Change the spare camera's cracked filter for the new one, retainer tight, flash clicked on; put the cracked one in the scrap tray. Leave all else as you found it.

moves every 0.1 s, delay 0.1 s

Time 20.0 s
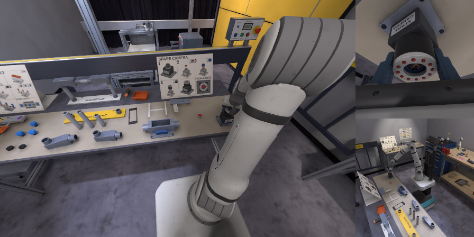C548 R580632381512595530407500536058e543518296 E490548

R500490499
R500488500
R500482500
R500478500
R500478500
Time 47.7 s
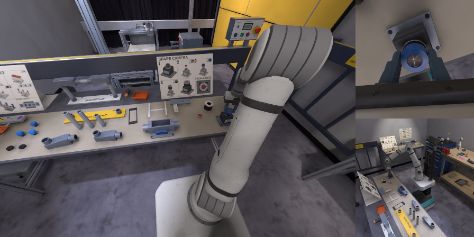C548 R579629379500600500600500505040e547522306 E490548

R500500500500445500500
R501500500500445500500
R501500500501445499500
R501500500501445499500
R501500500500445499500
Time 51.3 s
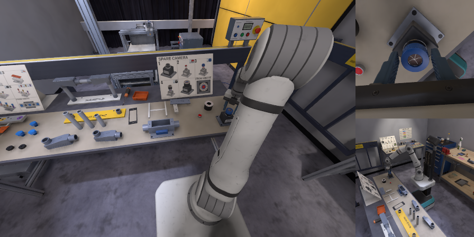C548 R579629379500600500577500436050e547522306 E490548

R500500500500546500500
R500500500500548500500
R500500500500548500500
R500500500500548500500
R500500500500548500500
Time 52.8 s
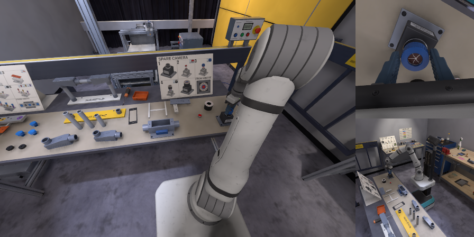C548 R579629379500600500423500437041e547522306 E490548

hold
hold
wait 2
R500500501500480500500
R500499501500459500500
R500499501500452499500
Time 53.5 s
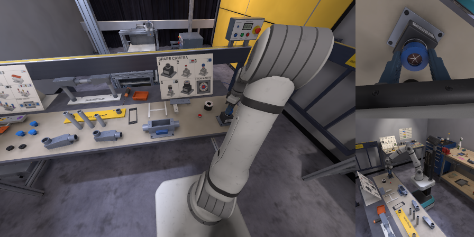C548 R579629379500600500444500417040e547522306 E490548

R500499501500452499500
R501498501500451500500
R500498501501451500500
R501498501501451499500
R501498501500451499500
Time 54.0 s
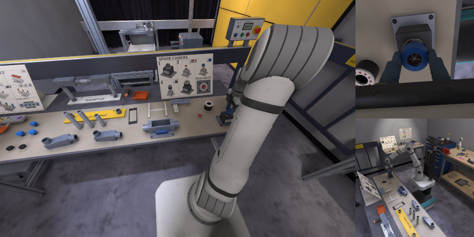C548 R579629379500600500531500405040e547522306 E490548

R501497501501451500500
R500497501501455500500
R500499501501472499500
R500500501500490499500
hold
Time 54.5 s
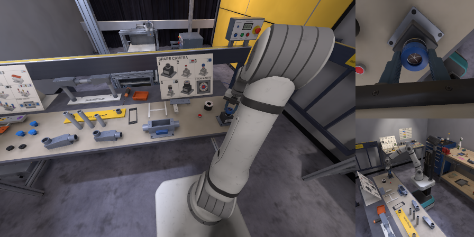C548 R579628379500600500580500441040e547522306 E490548

hold
R500490501
R502481504
R508482515
R516490528500501500500
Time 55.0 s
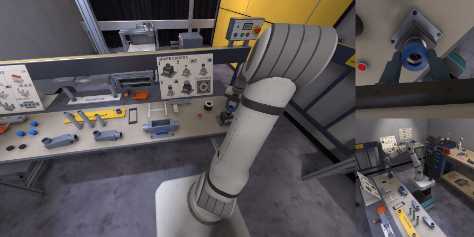C548 R581622382500600500580500441040e547522306 E490548

R522497538500502501500
R524500542500503500500
R524506543500503500500
R522514540
R517528531501501500500
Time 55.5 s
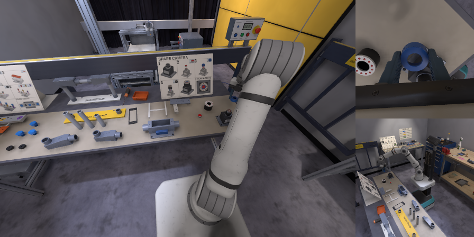C548 R593624404499600499578500437040e556534324 E490548

R512539521501501499500
R506542511501501499500
R502540504
R500531500
R500522500
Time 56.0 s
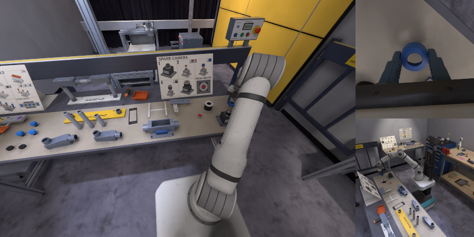C548 R596645410500600500577500436040e561543334 E490548

R499514499
R500509499
R500504500
R500501500
hold
hold
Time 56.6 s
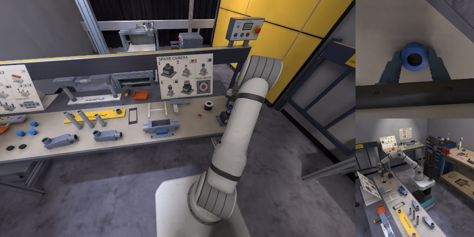C548 R596649410500600500577500436040e561545336 E490548

R500501500500500500514
hold
hold
hold
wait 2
R500493500
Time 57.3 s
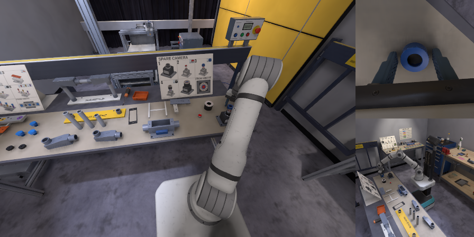C548 R596649410500600500577500436054e561545336 E490548

R500482500
R500469499
R500458499
R498451496
R495449491502500499500
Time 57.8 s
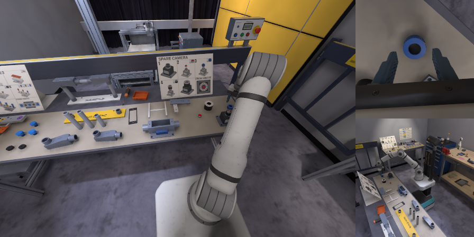C548 R596634409500600501577500436054e559539330 E490548

R489457481505499497492
R482470469507498495500
R477483460508497493500
R476493457510497492500
R477498458510498492500
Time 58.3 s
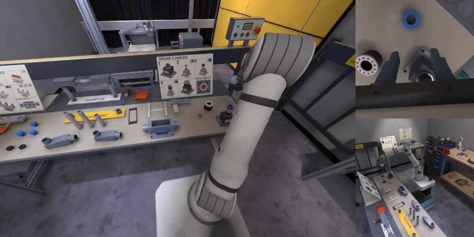C548 R587617395509599513579501439046e546522305 E490548

R478499460508498493500
R482501469506498495500
R489503480504499497500
R495504490502500498500
R497503496
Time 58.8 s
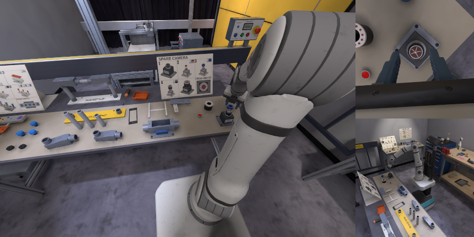C548 R578618378518595526581500442046e538516287 E490548

hold
hold
hold
R503510503
R505519505
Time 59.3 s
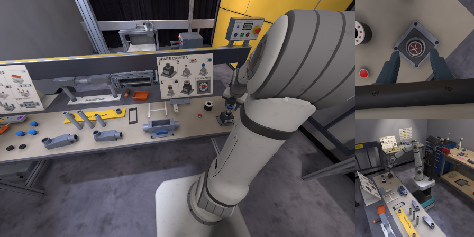C548 R578620378519595526581500441046e538516289 E490548

R505521506
R503517504
R502510502
R501503501
hold
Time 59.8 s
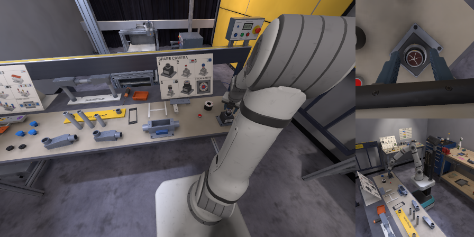C548 R580627380519595526581500441046e541518294 E490548

R500499500500500500460
R500500500500500500460
R500500500500500500460
R500500500500500500466
hold
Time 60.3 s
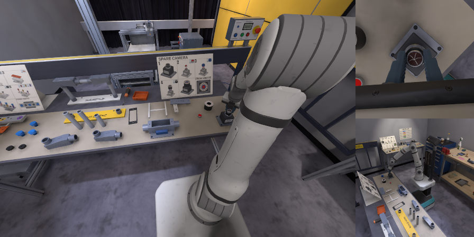C548 R580627380519595526581500441026e541518294 E490548

hold
R500499500
R500494500
R500488500
R500484500
R500483500
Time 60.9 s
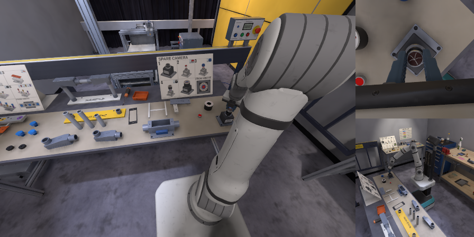C548 R580623380519595526581500441025e540517292 E490548

R500489500
hold
hold
R489500504500498500500
R477500508500496500500
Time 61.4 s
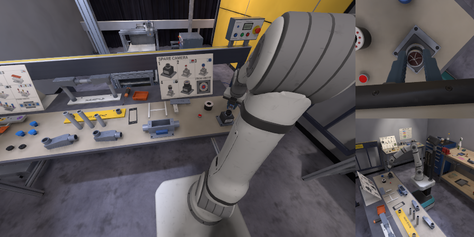C548 R578620381518595526582500442025e539517291 E490548

R466500513500494500500
R458499517500492501500
R452499520499491501500
R450500520499491501500
R450500520500492501500
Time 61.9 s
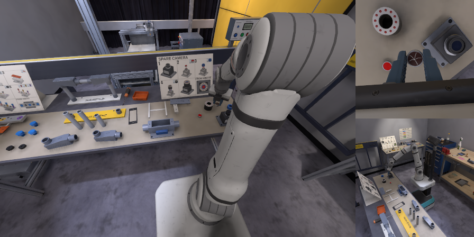C548 R555620390515595527589499454025e535517294 E490548

R450500520500492501500
R450499520500491501500
R450500520500491501500
R450499520501491501500
R450499520501491501500
